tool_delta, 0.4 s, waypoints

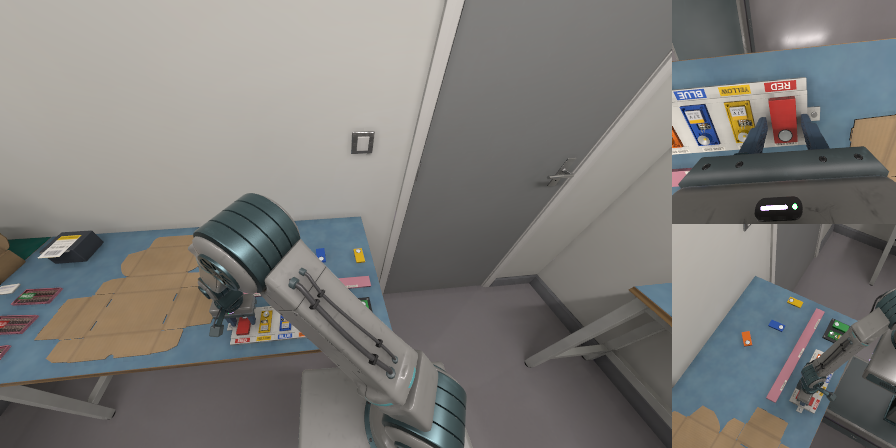R -289 701 307, 0 100 0, -100 0 -10, 48. Base. Camera 734, 0 68 73, 100 0 0

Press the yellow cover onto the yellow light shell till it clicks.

R475458469 B500500500
